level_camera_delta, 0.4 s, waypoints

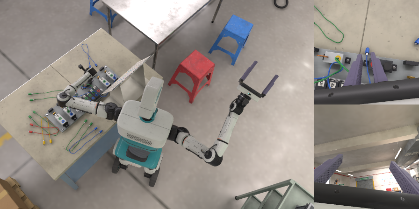R 702 1134 782, 47 -62 62, 87 23 -43, 128. L -416 1879 1085, -45 87 21, 42 0 91, 22. Base. Camera 1995, 9 90 43, 99 -10 0

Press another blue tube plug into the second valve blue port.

R500500500 L498514501500501500500 B500500500
